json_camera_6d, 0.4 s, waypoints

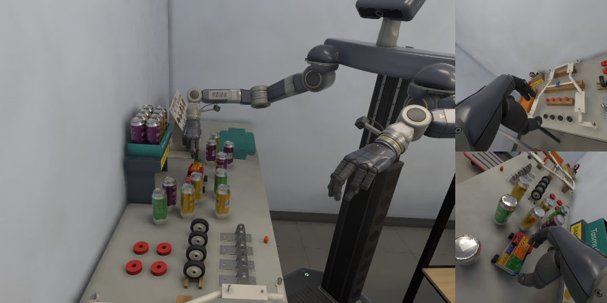R -140 -3 1402, -4 85 52, -1 52 -86, 64, tips 15 8 125, 24 86 125, 6 87 125, -10 40 65, -21 39 59. L 262 97 728, -37 91 19, 75 17 63, 41, tips 15 -19 124, 24 -75 126, 7 -75 126, -10 -40 66, -21 -39 60. Base. Camera 1568, 6 -91 -42
{"right": {"position": [-0.140, -0.003, 1.402], "rotation": [0.999, 0.037, 0.016, -0.006, 0.518, -0.855], "gripper": 0.064, "thumb": [0.015, 0.008, 0.125], "index": [0.024, 0.086, 0.125], "middle": [0.006, 0.087, 0.125], "ring": [-0.010, 0.040, 0.065], "little": [-0.021, 0.039, 0.059]}, "left": {"position": [0.262, 0.097, 0.728], "rotation": [-0.545, -0.377, 0.749, 0.754, 0.171, 0.635], "gripper": 0.041, "thumb": [0.015, -0.019, 0.124], "index": [0.024, -0.075, 0.126], "middle": [0.007, -0.075, 0.126], "ring": [-0.010, -0.040, 0.066], "little": [-0.021, -0.039, 0.060]}, "base": [0.000, 0.000, 0.000]}

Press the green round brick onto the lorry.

{"right": {"position": [-0.139, 0.021, 1.392], "rotation": [0.998, 0.026, 0.053, 0.028, 0.584, -0.811], "gripper": 0.069, "thumb": [0.015, 0.005, 0.124], "index": [0.024, 0.088, 0.125], "middle": [0.006, 0.089, 0.125], "ring": [-0.010, 0.040, 0.066], "little": [-0.021, 0.039, 0.057]}, "left": {"position": [0.262, 0.098, 0.727], "rotation": [-0.556, -0.378, 0.740, 0.748, 0.161, 0.644], "gripper": 0.042, "thumb": [0.014, -0.017, 0.124], "index": [0.024, -0.075, 0.126], "middle": [0.006, -0.075, 0.126], "ring": [-0.010, -0.040, 0.066], "little": [-0.021, -0.039, 0.059]}, "base": [0.000, 0.001, 0.000]}
